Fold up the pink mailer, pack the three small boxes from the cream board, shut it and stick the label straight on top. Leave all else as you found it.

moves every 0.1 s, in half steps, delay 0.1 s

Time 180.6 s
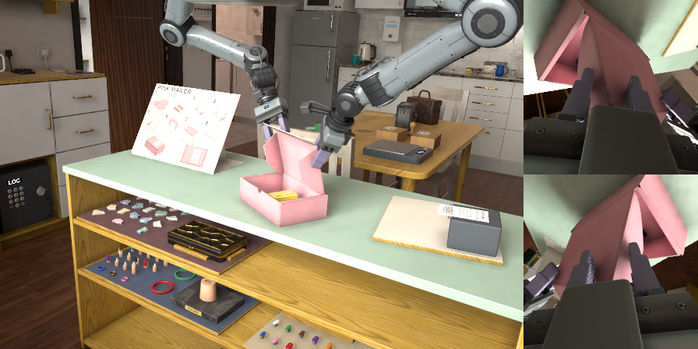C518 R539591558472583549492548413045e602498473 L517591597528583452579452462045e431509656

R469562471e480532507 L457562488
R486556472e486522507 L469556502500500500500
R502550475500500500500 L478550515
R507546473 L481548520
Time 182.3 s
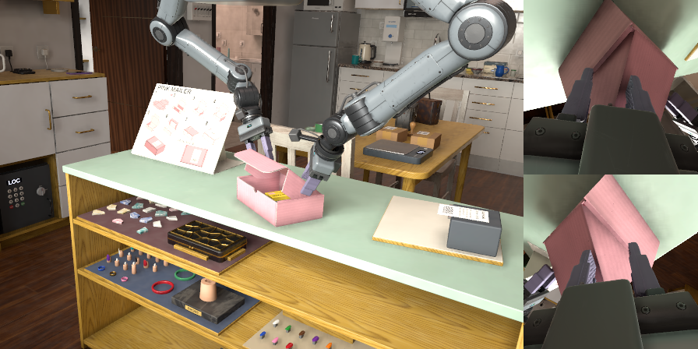C518 R536600549473583549490548413044e599499469 L508600601527583452578452461044e426507656

R518410499e523442473 L546464530500522496540
R502408496500494496460 L555484534499530491540
R473418502501486487460 L556492533500534489540
R448436515502480479460 L555500524502534490540
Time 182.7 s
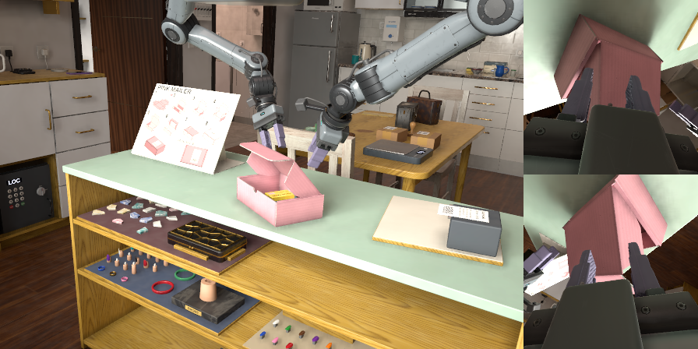C518 R535581549475584548497549413044e602490465 L519595608522582447566447446053e438507659

R431458523501478477500 L558512512502534490532
R424476526501478478465e475578553 L559520495502534490500
R419490531501480478500e460594563 L554524480502534490500
R421504536501480477500e442604573 L545526465501534492500
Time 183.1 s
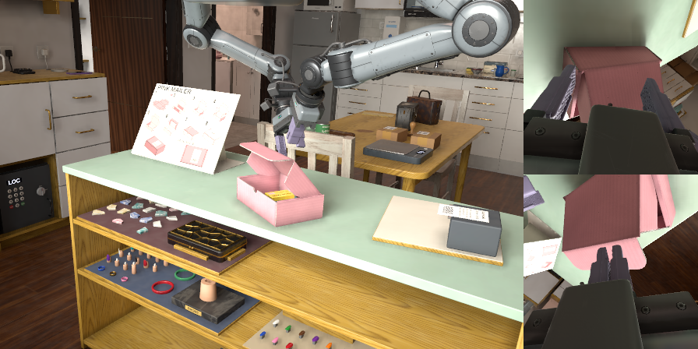C518 R519575555482587545520548415000e597505475 L531599607513581443545444431085e456511658

R424516539501478477500e433602591 L537524455501534492500
R432524547501478478500e435588611 L529522447502534490500
R440534553501478477500e442566621 L525522446502532490500
R459530545502484481500e457540595 L522520444502532490500
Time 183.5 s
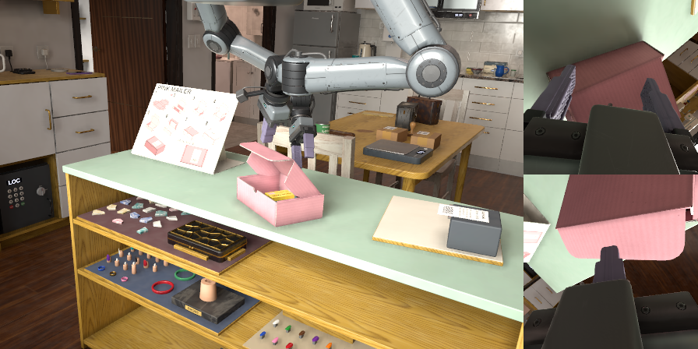C518 R504580565490589544542544420000e583524497 L538604596504581441521442421085e472514652

R483514523 L517518440502534490500
L510520437502534490500
L502518435500532489500
L487512449501524492500
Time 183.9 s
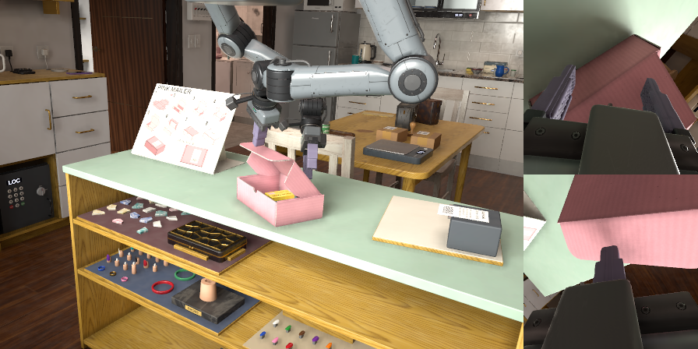C518 R502582567492590543545542422000e581526503 L540608582495581442496442419085e483516645

L474506469502512496500
L476502485
L487500494
R500500500
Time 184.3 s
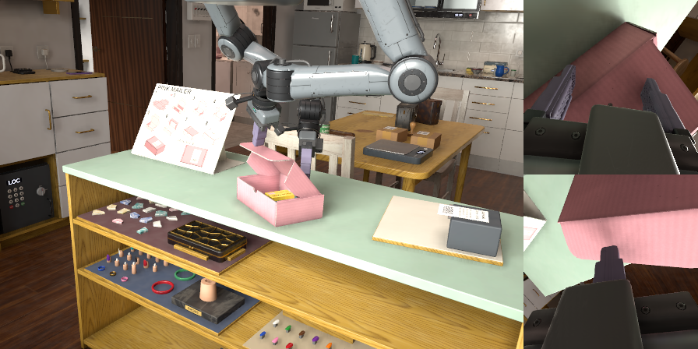C518 R502581568492590544545542422000e581526503 L536609578494582443491443419085e481517644

hold
hold
R490520498 L491500501
R482538497 L485500500
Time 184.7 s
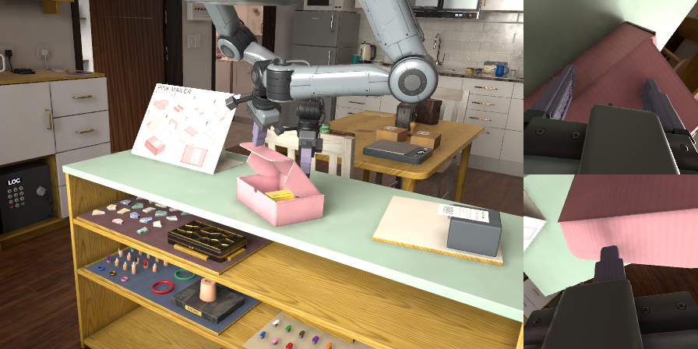C518 R501583567492590544545542422000e580527502 L536609578494582443491443419085e481517644

R481546494 L487504501
R491546496 L496506500
R499550497 L502508501
R504550502e492502483 L500510500
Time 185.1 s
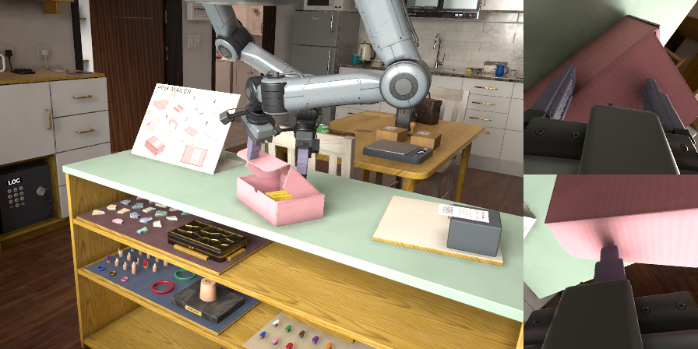C518 R498594566492590544545542422000e575529497 L534610578494582443491443419085e480518644

R507546503e497500488 L498512499
R513538506e498500488 L496512498
R515530506 L496510498
R515526506 L495510496
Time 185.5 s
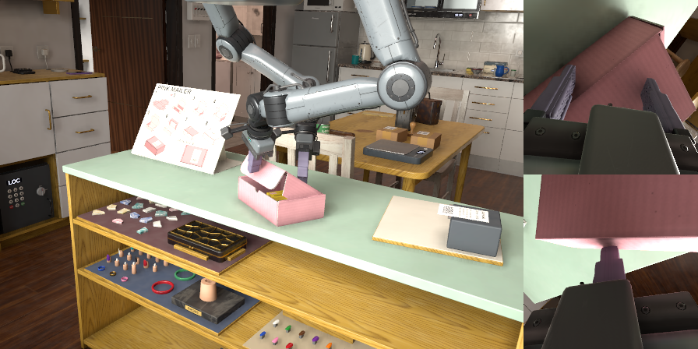C518 R499602567491590544545543422000e574529495 L535612578494582443490443418086e480518644

R510528507 L495514496
R506530502 L493518495
R500530500 L493518495
R496528498 L492516494
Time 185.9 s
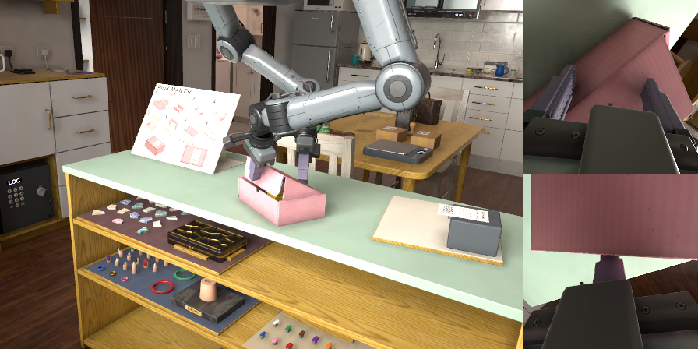C518 R500608567491590543545542422000e573530494 L535614579494582444490443418086e481518643

R500516500501500498500 L492520494
L492522494
L492520494
R502494501
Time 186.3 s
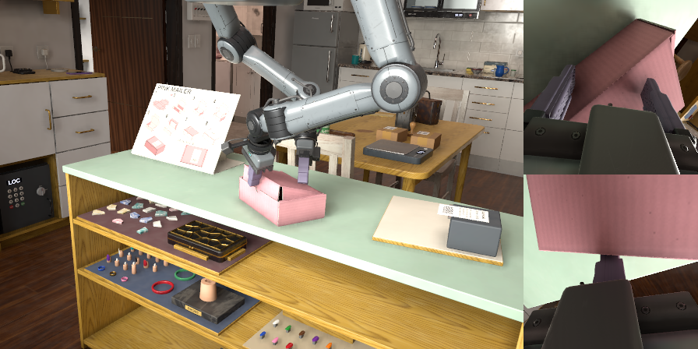C518 R499610567491590543546542422000e572530494 L535616579494582443490443418086e482519641

R493474497e505500509 L492512494
R489458491e509498508 L493514497
R522470494e528486490 L496516498
R565496502e542474472 L500514500
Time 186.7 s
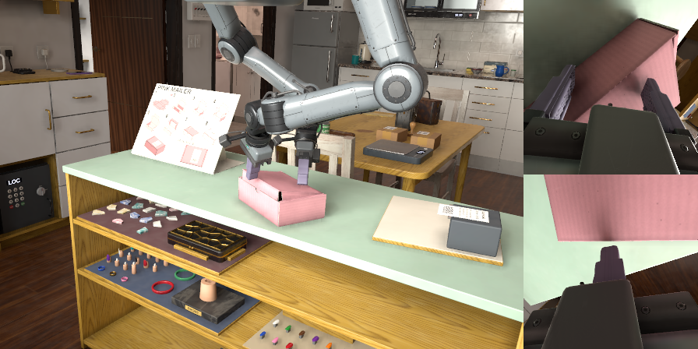C518 R500604566492590544546542422000e575529494 L535617578494582442490442419087e482519641

R559522504e529480478
R526540500
R504542502 L500500500
R500532500 L503494503
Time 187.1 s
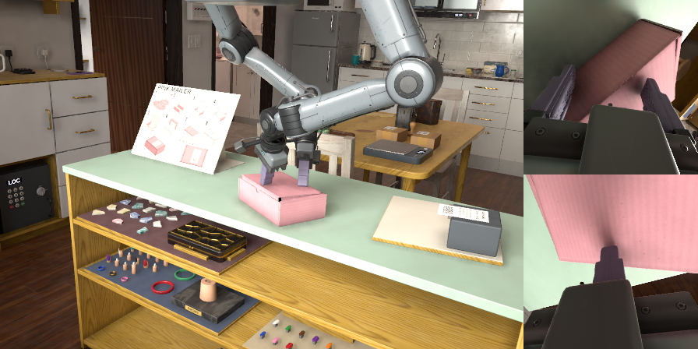C518 R508611566492590544546542422000e577527491 L535618579493582443491442419086e483519640

R502518501 L507488505
R501502498 L507486505
R498474484 L504492502
R494446469e519486486
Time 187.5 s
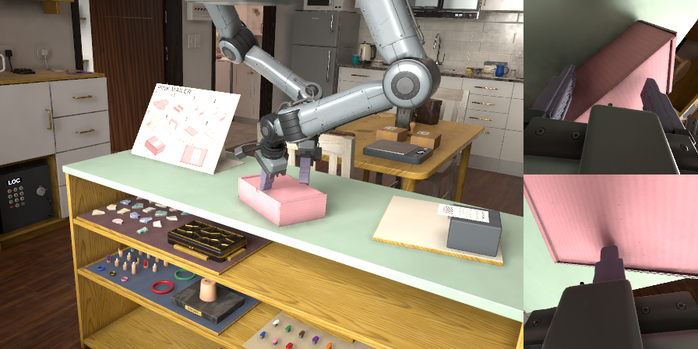C518 R508611565492590544546542422000e577527490 L536616580494582443491443419085e483519641

R492432462e522484485
R493434466e516488487
R495460481
hold
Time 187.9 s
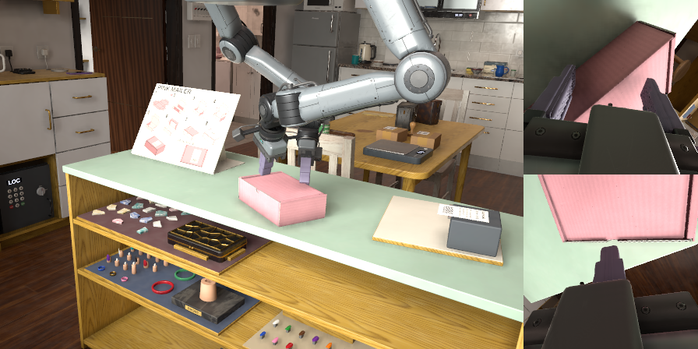C518 R506598558492590544546542422000e581524487 L536616579494582443491443419085e483519641

hold
hold
R527496468489494491527 L503468508e497486523
R556492441479488482500 L503440519500500500460e489476541
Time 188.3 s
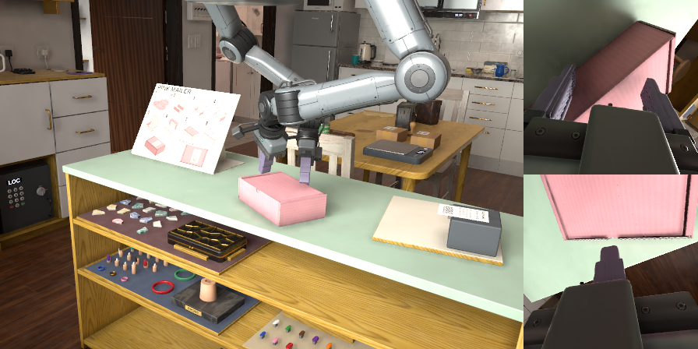C518 R508598556493591540548538421000e582523487 L536613580494582443491443419085e483518643

R581494448478486480500 L489436537502504496460
R589498464476486479500 L466448549501506494460
R591498476476488479500 L450458555501506494500
R596498480476488479500 L445468557501508494500
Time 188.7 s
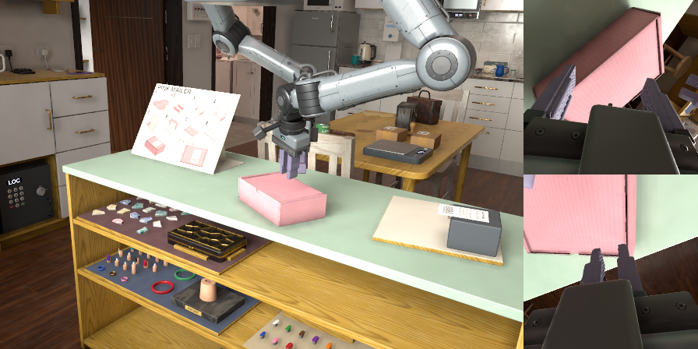C518 R527596547505597524561516422027e589515478 L530601590495583444486444418078e473512654

R598500479476486479500 L441478555499508491460
R598500479476486479500 L438484554499508491460
R596500480476486479500 L433488554501508494460
R600500480476488479500 L439492550501508494460
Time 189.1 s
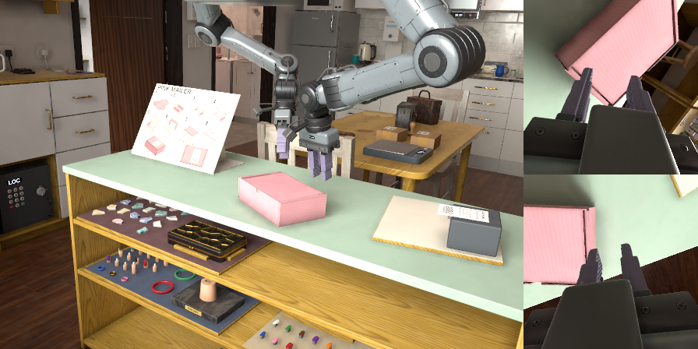C518 R549596542519598507569492428027e580513463 L517597602497583445477446419036e458506662

R601500482476488479500 L463496530500504496464
R599498482476488479500
R601498482477488477500
R600498484477486477500
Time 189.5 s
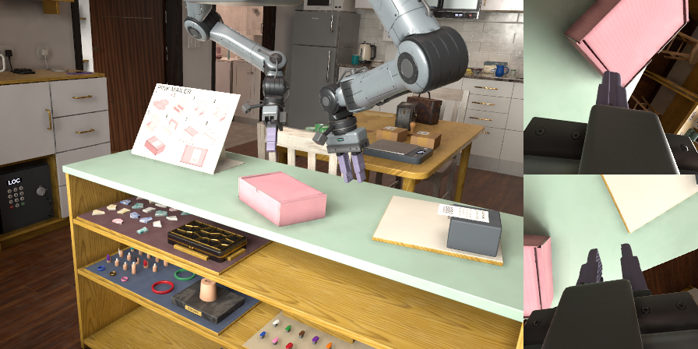C518 R570596537534594493573469439027e574515459 L512596605498583445475446420000e452504664

R598498483476486479500 L499500502
R597498481476488479500
R597500481476488479500
R597502483478486480500
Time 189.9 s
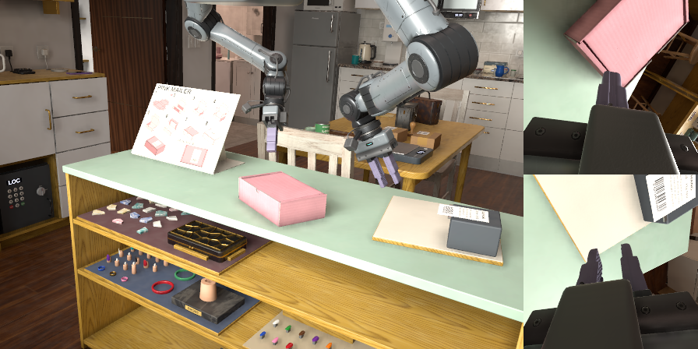C518 R592596533549585480571448454027e581513463 L512596606498583445475446420000e452504664

R593512481478486480500
R590524478478488480500
R577546478483490484500
R561558480489494489500
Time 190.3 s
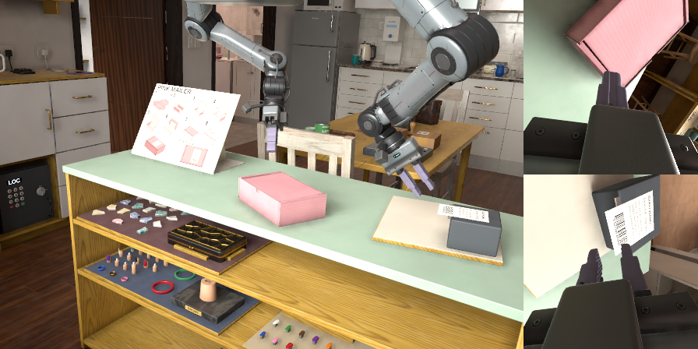C518 R612602528563573474566432470027e593509473 L512596606498583445475446420000e452504664

R534540486493496495500
R509514495
hold
hold
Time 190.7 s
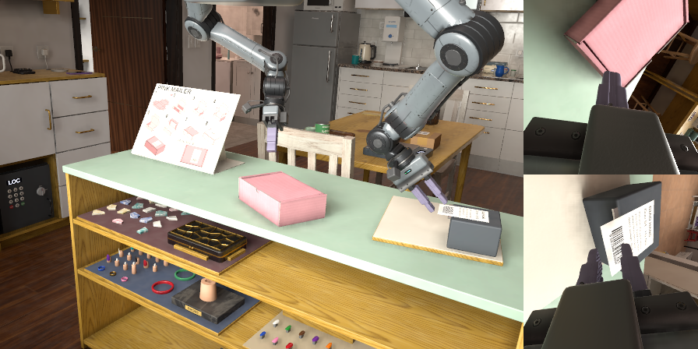C518 R616607527565571473565429473027e596508477 L512596606498583445475446420000e452504664

hold
hold
R514508493500502500500
R524516489e510494513
R524512489
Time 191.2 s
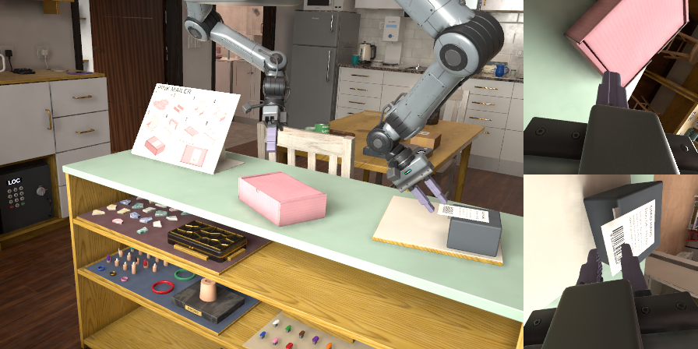C518 R618608526565571472565429472027e597508478 L512596606498583445475446420000e453503664

R518502493
R512484492
R511470496
R509478495
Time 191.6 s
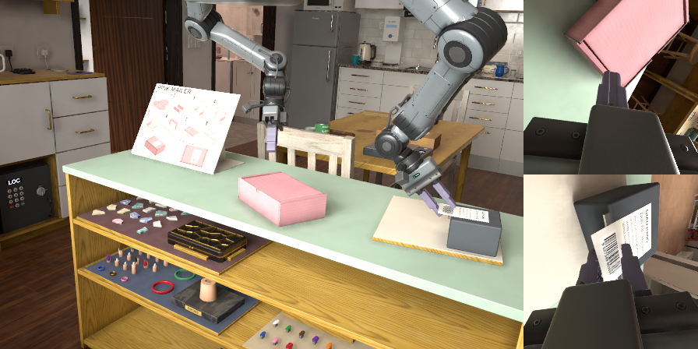C518 R621607524565571472565430472027e598506476 L512596606498583445475446420000e453503664

R505492498
hold
R503500499501500498473
hold
